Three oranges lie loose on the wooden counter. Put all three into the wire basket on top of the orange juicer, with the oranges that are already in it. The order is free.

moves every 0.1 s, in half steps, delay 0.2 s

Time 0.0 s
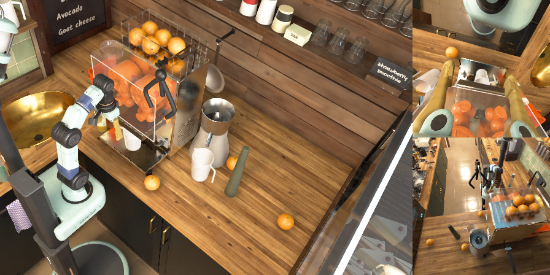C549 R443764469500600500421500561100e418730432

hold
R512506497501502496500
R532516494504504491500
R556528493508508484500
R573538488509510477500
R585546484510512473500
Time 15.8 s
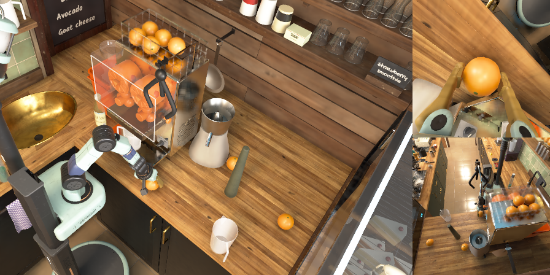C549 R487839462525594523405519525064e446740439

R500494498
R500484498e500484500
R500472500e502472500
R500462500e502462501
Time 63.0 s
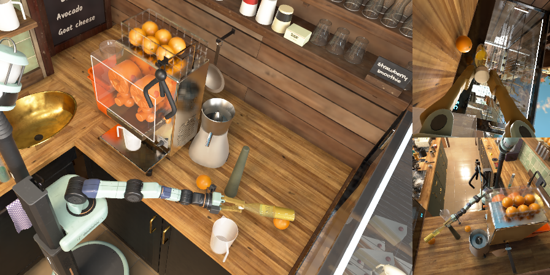C549 R581814426600507493507400500025e471804429

R502508500501496498500
R502522500502492500500
R500532498
R498534499
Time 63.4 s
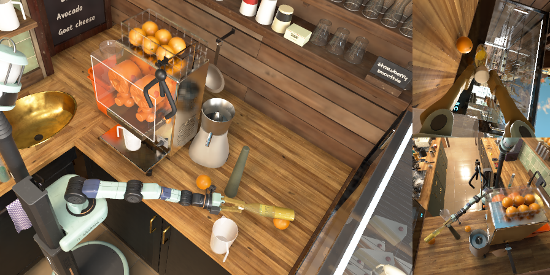C549 R581815426600507496507400499025e471805429

R491522498500500498500
R482510500
R467500500
R455500501
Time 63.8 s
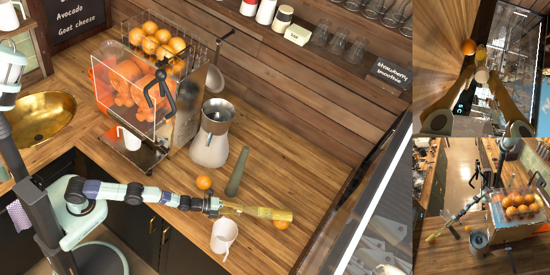C549 R580820426600504497504400499025e471807428

R447500501
R445500501
R447500501
R453504501
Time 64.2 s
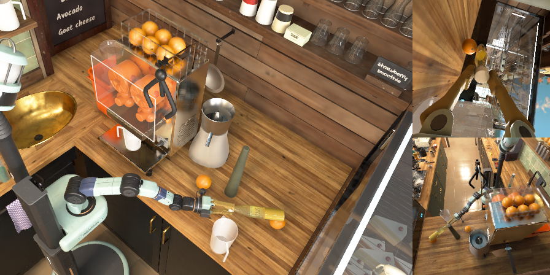C549 R570820426600505497505400499025e468792428

R465504500
R478502501
R490488500500500502500
R496474501
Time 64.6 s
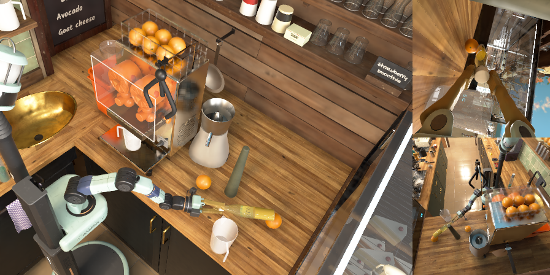C549 R561821426600506497506400499025e464784428

R500462500
R502458500
R518458500500500492500
R537464499500500490500
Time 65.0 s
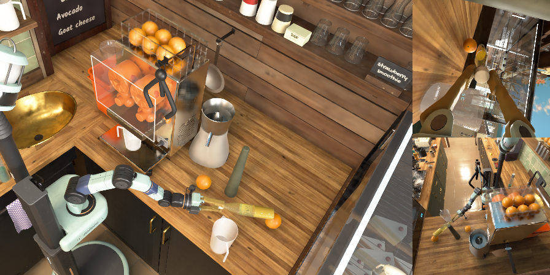C549 R560816426600509497509400499025e462779428

R547480499
R549492500499502494500
R547498499
R541500500
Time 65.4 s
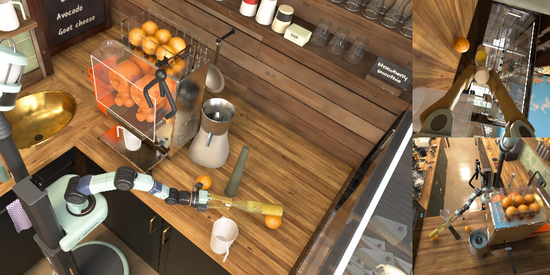C549 R568810426600506497506400499025e463782428

R535500500
R531502499501500498500
R524504498
R518506498500498498500
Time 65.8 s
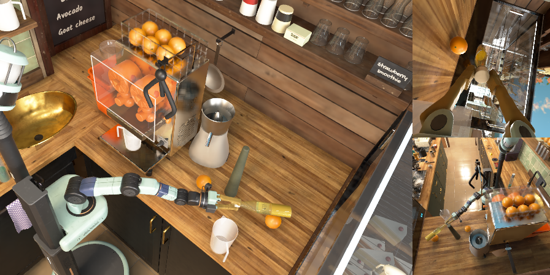C549 R577811426600506496506400500025e468792429

R512512499
R506518499500500500500
R502512500
hold
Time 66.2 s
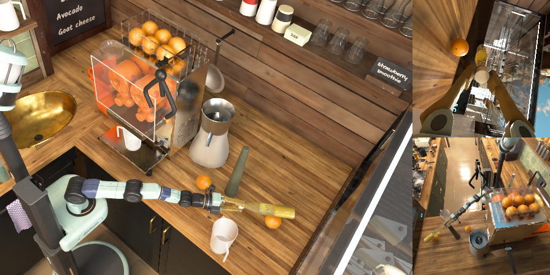C549 R581813426600507497507400500025e471802428

hold
hold
hold
R498510500500500500500
R498522500499500502500
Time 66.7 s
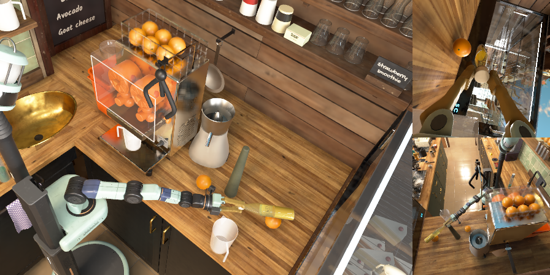C549 R581814426600508497508400499025e471805428

R498532500
R498532500
R492522500
R478510501
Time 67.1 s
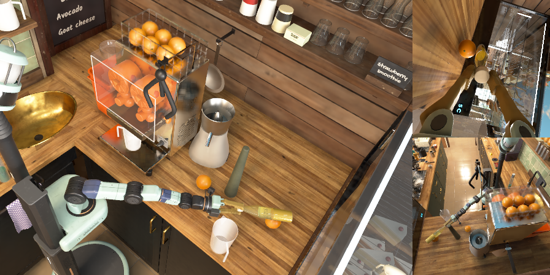C549 R581819426600509497509400500025e471806428

R463504501
R451500502
R438500501
R430498501
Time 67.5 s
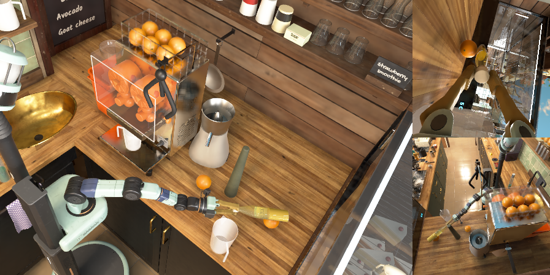C549 R575821426600507497507400500025e470799428

R428498501
R430498501501502504500
R431498502
R431498502
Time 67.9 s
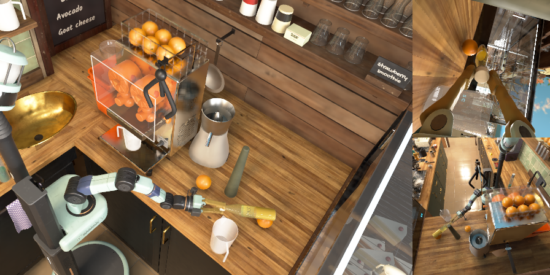C549 R560820426600507497507400500025e464784428

R436500501
R447502501
R461502501
R473500500
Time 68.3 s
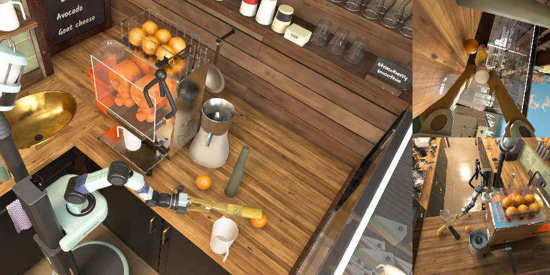C549 R546820427600508497508400500025e458775429

R485488499
R496474499
R500464500
R502458501
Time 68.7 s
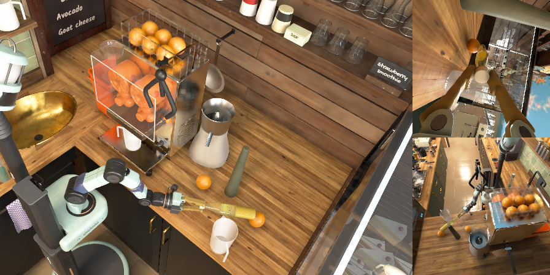C549 R541819427599510497510401499025e455771429

R520458507499508494500
R538462513497514495500
R552472518497518497500
R556480519498520500500
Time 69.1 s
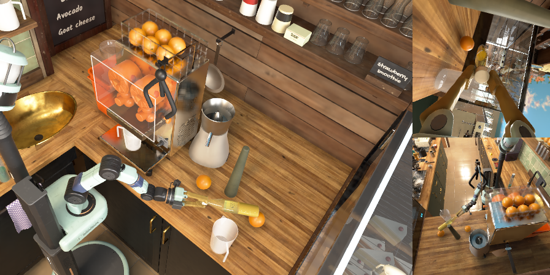C549 R544811427599510493510400500025e451768430

R554488518499518502500
R551490516499516504500
R548492513501514504500
R546494511500510502500
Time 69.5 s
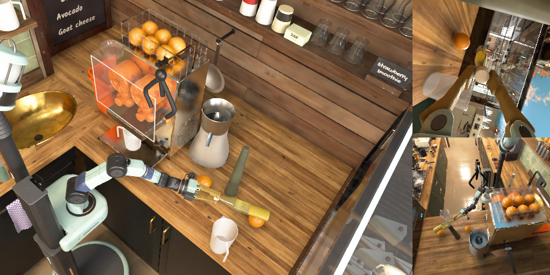C549 R556808431597512479513401499025e455772435

R543494508500508502500
R540494503500506502500
R539496499502502501500
R539500493502498500500
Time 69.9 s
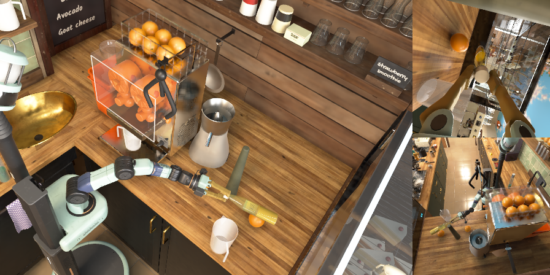C549 R565807433594517472517402497025e461780439

R540504486500494498500
R538512480500490498500
R532522480501488498500
R526530481501488498500
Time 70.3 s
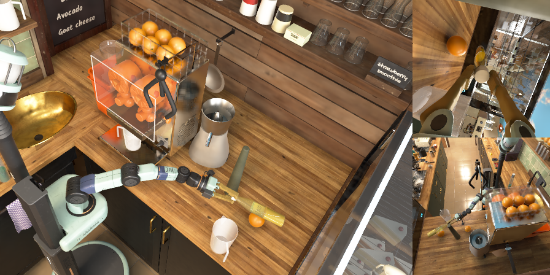C549 R573808431595520475519402495025e467790438

R516522488500492498500
hold
hold
hold
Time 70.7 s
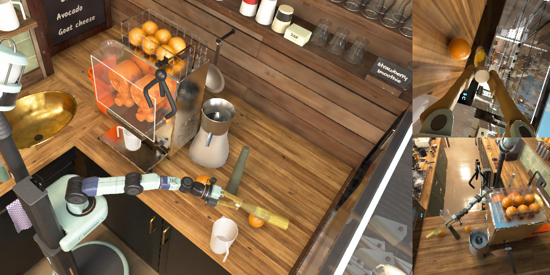C549 R578813428596520482520402496025e470799434

hold
R505508495499496494500
R508522492499492494500
R507532494
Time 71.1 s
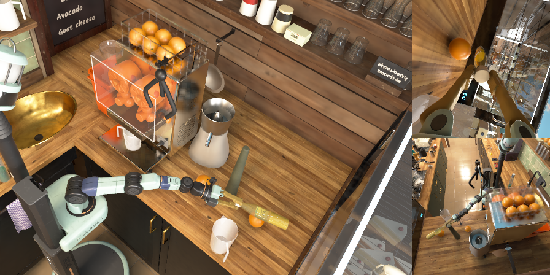C549 R578813428596520482519402496025e470799434

R500532498
R490520500e496484501
R475508508e489438505
R459500516
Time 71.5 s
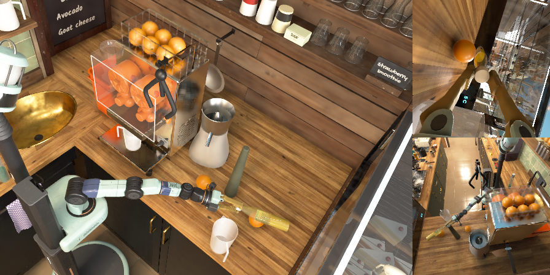C549 R579819427597516484516401497025e471804433

R443498520
R430496523
R422494525501498504500
R420494526
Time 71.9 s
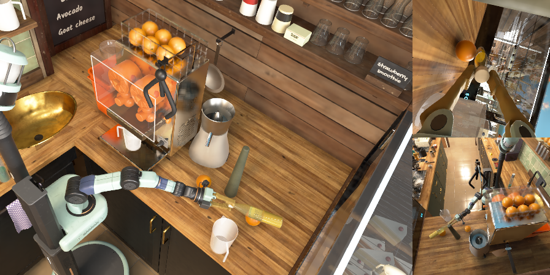C549 R569819430598516485516401497025e467790434

R422492525
R422492525
R422492525
R424492525
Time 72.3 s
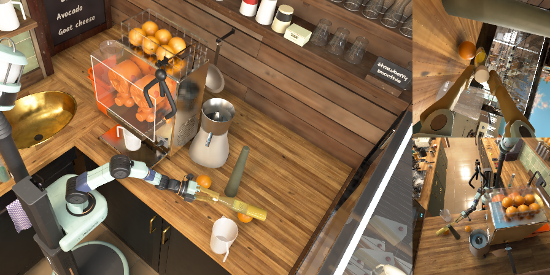C549 R553817436598517486516401497025e458775437

R424492525
R421492523
R421492523
R421492523
